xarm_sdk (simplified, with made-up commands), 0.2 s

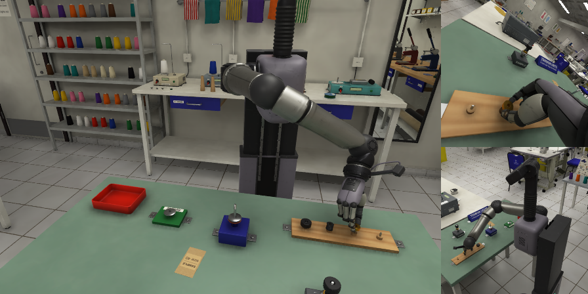R 479 150 42, 20 16 -97, 72 -70 3, 9, tips 13 24 105, 13 54 106, 5 37 58, -8 35 52. Base. Camera 1029 -161 501, -91 -5 -42, -5 100 0
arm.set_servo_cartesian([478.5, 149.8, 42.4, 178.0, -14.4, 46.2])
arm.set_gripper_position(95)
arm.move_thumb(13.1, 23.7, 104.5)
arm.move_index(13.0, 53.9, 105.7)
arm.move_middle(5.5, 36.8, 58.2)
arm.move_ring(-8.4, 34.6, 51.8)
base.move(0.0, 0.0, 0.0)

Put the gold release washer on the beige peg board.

arm.set_servo_cartesian([477.8, 149.9, 39.7, 178.0, -14.4, 46.2])
arm.set_gripper_position(0)
arm.move_thumb(12.6, 28.4, 103.7)
arm.move_index(13.5, 49.5, 104.8)
arm.move_middle(5.4, 36.7, 58.9)
arm.move_ring(-8.3, 34.6, 51.7)
base.move(0.0, -0.1, 0.0)
